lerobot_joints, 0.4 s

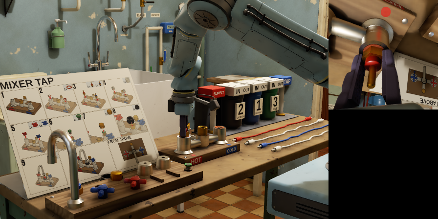R joints -51 58 -62 109 -99 -66 124, 541 92 68, 0 0 -100, -55 84 0, 23. Torso joints 536. Base. Camera -324 1041 399, 69 -69 -20, -71 -71 0
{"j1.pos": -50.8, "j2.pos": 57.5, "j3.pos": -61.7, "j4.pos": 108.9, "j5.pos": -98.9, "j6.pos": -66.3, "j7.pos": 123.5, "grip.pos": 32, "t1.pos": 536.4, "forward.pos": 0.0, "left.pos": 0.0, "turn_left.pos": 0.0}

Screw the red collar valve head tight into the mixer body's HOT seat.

{"j1.pos": -51.3, "j2.pos": 60.0, "j3.pos": -64.2, "j4.pos": 106.9, "j5.pos": -96.0, "j6.pos": -70.0, "j7.pos": 169.2, "grip.pos": 20, "t1.pos": 535.7, "forward.pos": 0.0, "left.pos": -0.1, "turn_left.pos": 0.0}
